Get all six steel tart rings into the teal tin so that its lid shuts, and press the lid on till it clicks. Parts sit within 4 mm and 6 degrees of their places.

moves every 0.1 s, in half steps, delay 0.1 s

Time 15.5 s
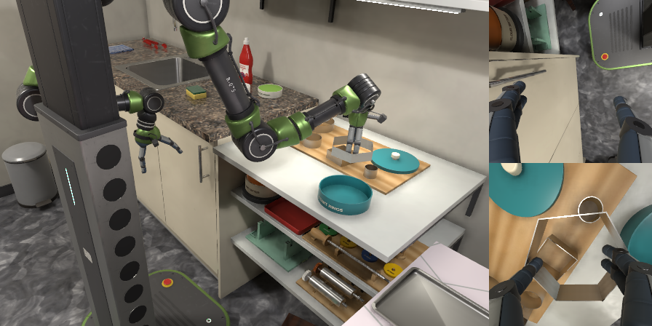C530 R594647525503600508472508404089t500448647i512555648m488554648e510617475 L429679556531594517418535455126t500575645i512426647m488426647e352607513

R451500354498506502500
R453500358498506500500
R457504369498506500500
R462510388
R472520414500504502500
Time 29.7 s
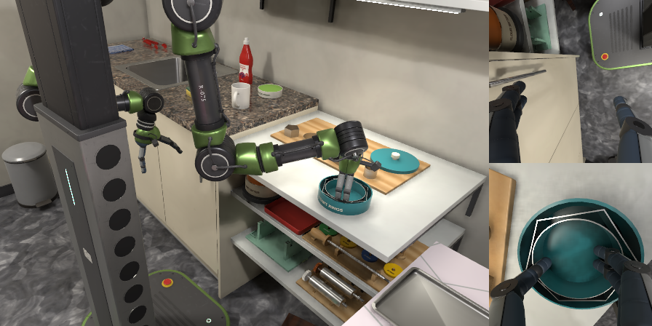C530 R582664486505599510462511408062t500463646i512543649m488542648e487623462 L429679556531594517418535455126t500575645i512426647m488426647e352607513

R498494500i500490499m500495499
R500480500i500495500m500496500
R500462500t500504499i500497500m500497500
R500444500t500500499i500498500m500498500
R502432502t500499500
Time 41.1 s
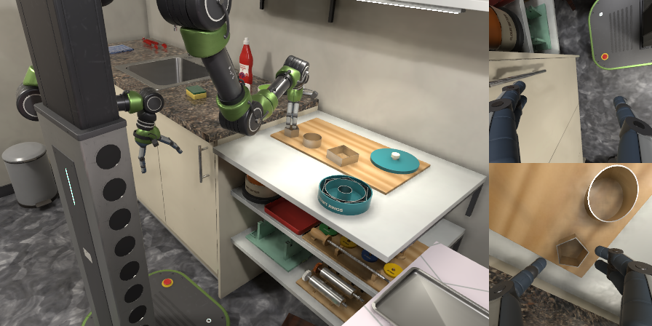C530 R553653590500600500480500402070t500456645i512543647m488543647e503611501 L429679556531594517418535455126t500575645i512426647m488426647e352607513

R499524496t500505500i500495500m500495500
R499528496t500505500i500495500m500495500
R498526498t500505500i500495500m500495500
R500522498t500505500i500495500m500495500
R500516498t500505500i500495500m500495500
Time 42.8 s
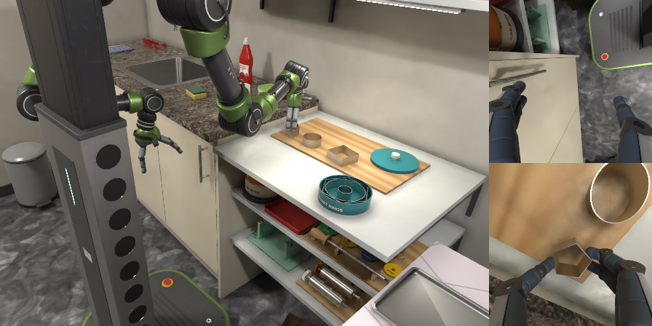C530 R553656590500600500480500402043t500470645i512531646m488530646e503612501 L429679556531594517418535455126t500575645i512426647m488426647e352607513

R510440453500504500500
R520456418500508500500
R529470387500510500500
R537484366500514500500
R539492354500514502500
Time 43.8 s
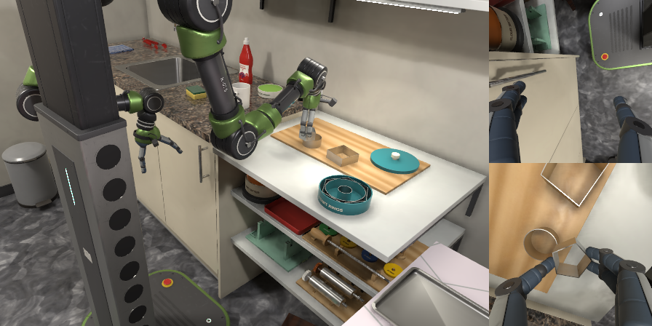C530 R562646556500600501469501405043t500470645i512531646m488530646e498620481 L429679556531594517418535455126t500575645i512426647m488426647e352607513

R538498348498514500500
R538500348500514500500
R540500348500516500500
R540498348500516500500
R539498350498514500500
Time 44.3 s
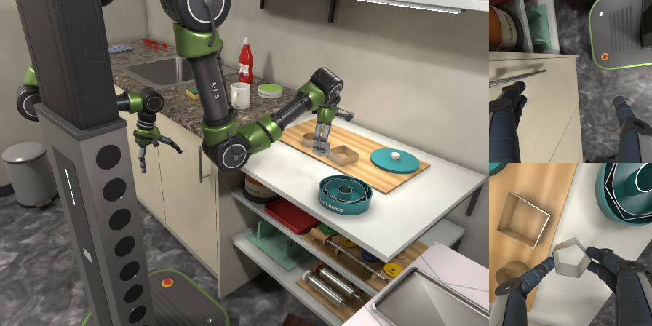C530 R571646524500600501459500409043t500470645i512531646m488530646e493622470 L429679556531594517418535455126t500575645i512426647m488426647e352607513

R537498350498514500500
R537500354498514500500
R535506366498512500500
R529512385498510500500
R521522412498508500500
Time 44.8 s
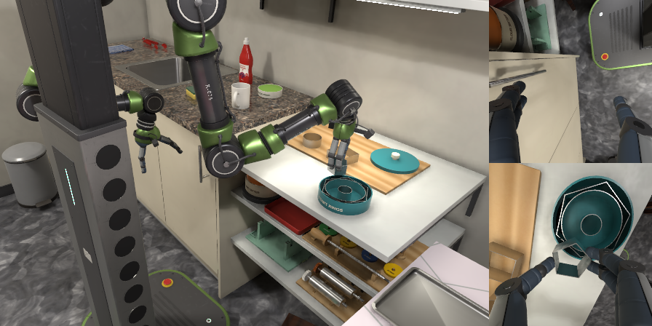C530 R578646497500600501450500413043t500470645i512530646m488530646e492623465 L429679556531594517418535455126t500575645i512426647m488426647e352607513

R514528440
R508524465
R503516482
hold
hold
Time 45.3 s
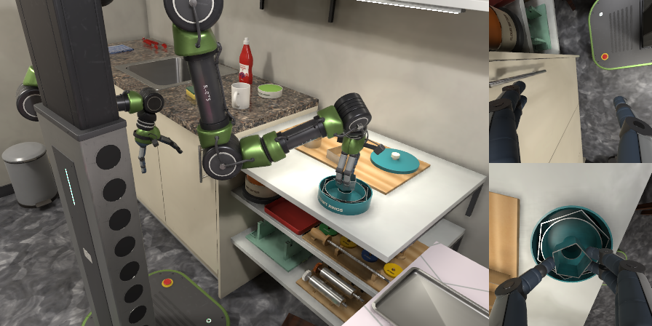C530 R582650485500600500447500415043t500470645i512530646m488530646e491623463 L429679556531594517418535455126t500575645i512426647m488426647e352607513

hold
hold
R498502500
R498504502
R498510502
R498516502
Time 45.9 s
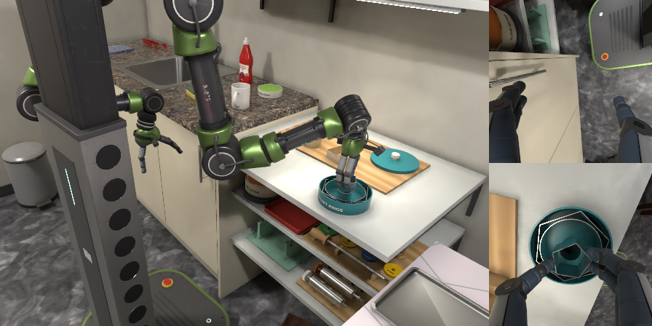C530 R582651484500600500447500415043t500470645i512530646m488530646e491623463 L429679556531594517418535455126t500575645i512426647m488426647e352607513

R498526500
R498534500
R498538500
R500540500
R500534500
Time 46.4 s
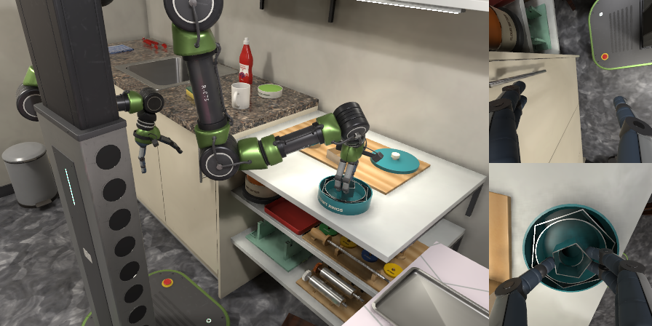C530 R582657484500600500447500415043t500470645i512530646m488530646e490623463 L429679556531594517418535455126t500575645i512426647m488426647e352607513

R500528500
hold
hold
hold
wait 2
R498502500t500508499i500493499m500493499
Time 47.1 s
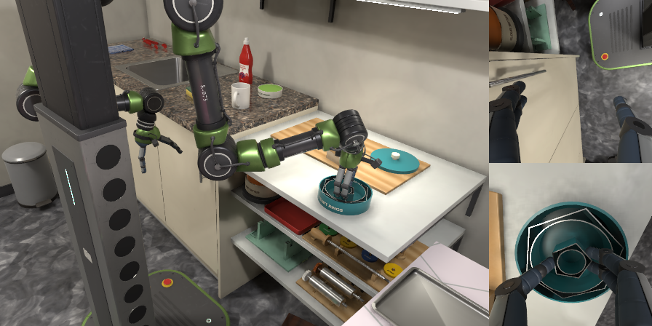C530 R582661485500600500447500415044t500469645i512531646m488530646e488623463 L429679556531594517418535455126t500575645i512426647m488426647e352607513

Rt500503500i500498500m500498500
Rt500499500i500501500m500501500
R498498498t500498500i500502500m500502500
R498484498t500497500i500503500m500503500
R498466500t500496500i500504500m500504500
R500446502t500488500i500512500m500512500
R498436510t500480500i500519500m500519500
R494438534500498500500t500482500i500517500m500517500
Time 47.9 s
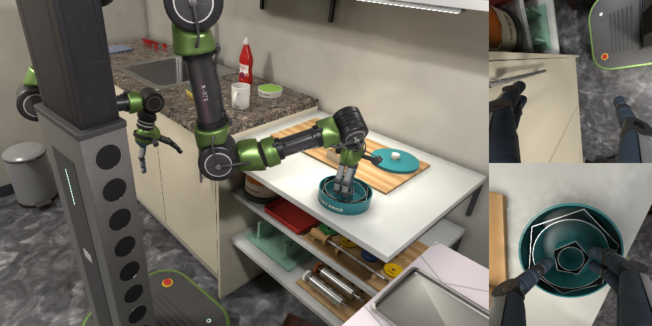C530 R582658484500600500447500415056t500463645i512536647m488536647e489623463 L429679556531594517418535455126t500575645i512426647m488426647e352607513

R489448563500496500500
R483466599500494500500
R481480625500492500500m500502500
R479490638500490500500
R478494646500490500500
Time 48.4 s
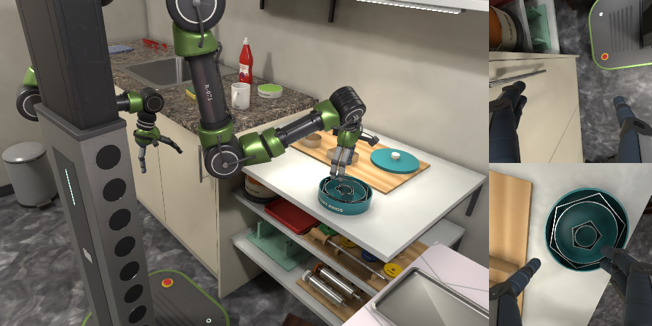C530 R580649497500600499450500414090t500446645i512553647m488553647e492623465 L429679556531594517418535455126t500575645i512426647m488426647e352607513

R477498648502490500500
R477498648502490500500
R477498648502490500500
R477498648502490500500
R477498648502490500500
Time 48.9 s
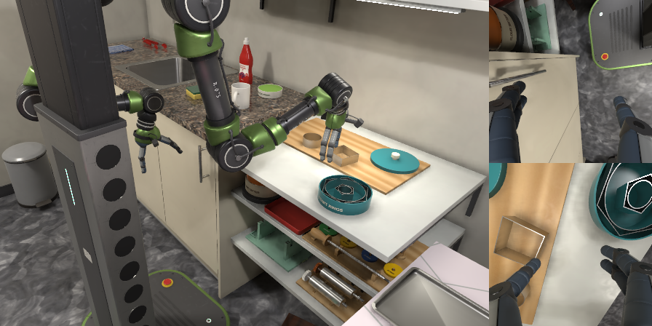C530 R576649524500600499455499411090t500446645i512553647m488553647e496621472 L429679556531594517418535455126t500575645i512426647m488426647e352607513

R477498648502490500500
R478498646502490498500
R478500642502492498500
R479504628502492498500
R481510610502494500500
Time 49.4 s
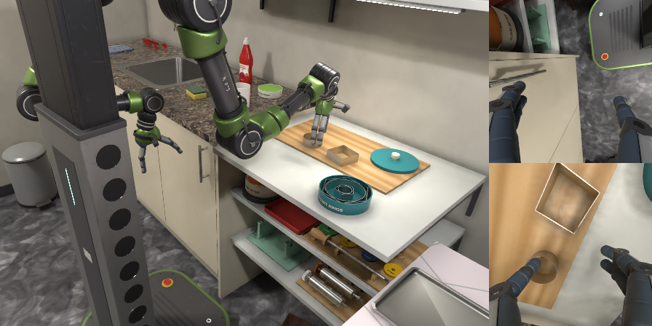C530 R572649553500600499461499408090t500446645i512553647m488553647e503618483 L429679556531594517418535455126t500575645i512426647m488426647e352607513

R486518583502494500500
R490526557
R495522532
R495514515
hold
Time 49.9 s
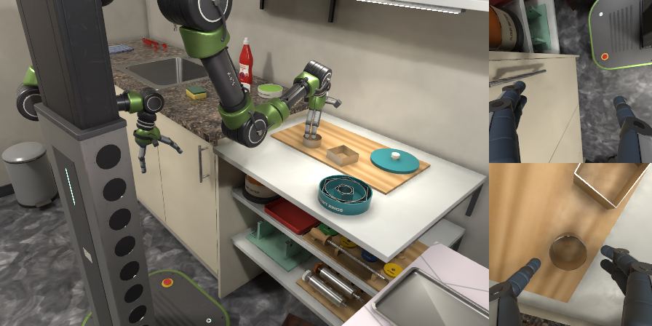C530 R570652569500600500464500407090t500446645i512553647m488553647e506615491 L429679556531594517418535455126t500575645i512426647m488426647e352607513

hold
hold
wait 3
R501498496
hold
hold
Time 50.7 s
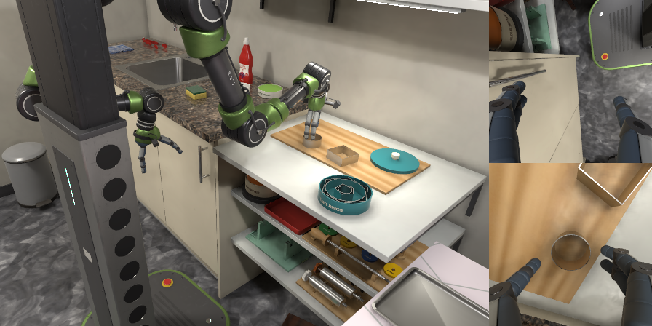C530 R570653570500600500464500407090t500446645i512553647m488553647e506615492 L429679556531594517418535455126t500575645i512426647m488426647e352607513

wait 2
R498506500t500505500i500495500m500496500
R498516500
R498524500500498500500t500505500i500495500m500496500
R498526500t500505500i500495500m500495500
R498524498t500505500i500495500
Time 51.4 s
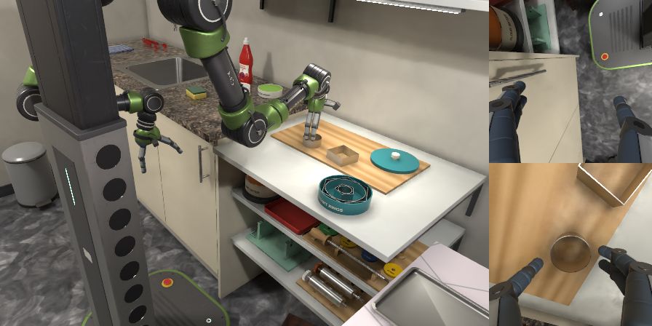C530 R570655570500600500465500407082t500450645i512549647m488550647e505615491 L429679556531594517418535455126t500575645i512426647m488426647e352607513

R498520498t500505500i500495500m500495500
R500514498t500505500i500495500m500495500
R500510500t500505500i500495500m500495500
Rt500505500i500495500m500495500
R498504498t500505500i500495500m500495500
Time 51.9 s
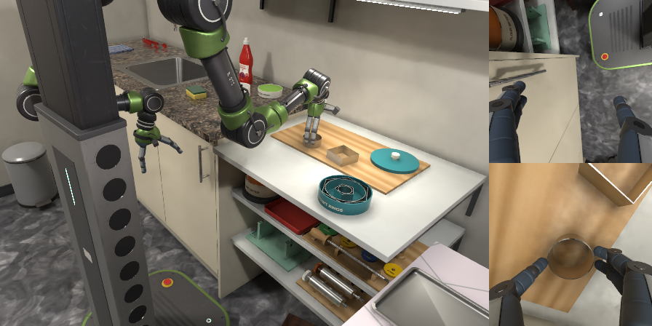C530 R570659570500600500465500406070t500456645i512542647m488544647e505615491 L429679556531594517418535455126t500575645i512426647m488426647e352607513

Rt500499500i500499500m500495500
R498500498t500502500i500498500m500498500
R498498498t500507499i500495499m500496499
R498494500t500513498i500492499m500494499
R498484500i500491499m500493499
R498468500t500513498i500490499m500491499
